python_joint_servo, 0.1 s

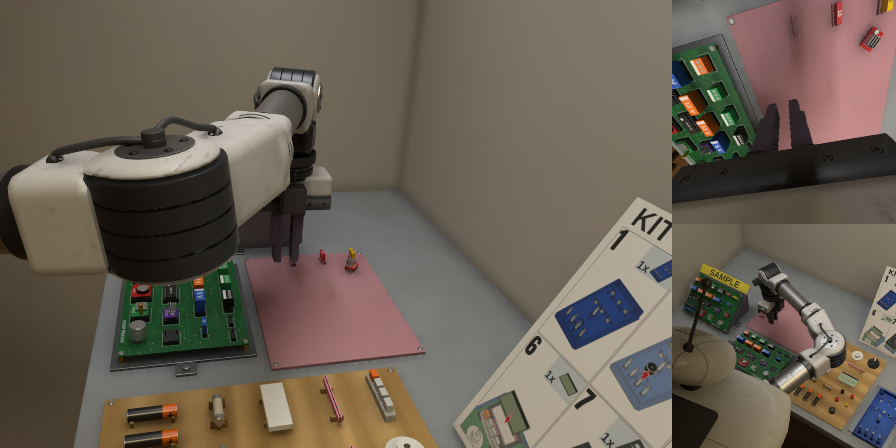R joints 35 97 -88 96 -82 91 -19, 757 120 919, -1 0 -100, 99 -17 -1, 14. Torso joints 606. Camera 496 -552 1293, 41 81 -41, 91 -42 7
arm.servo_j([0.614, 1.697, -1.543, 1.672, -1.436, 1.590, -0.338])
arm.gripper.move(0.014)
torso.move(0.606)

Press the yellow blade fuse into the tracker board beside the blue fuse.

arm.servo_j([0.456, 1.690, -1.569, 1.394, -1.456, 1.593, -0.459])
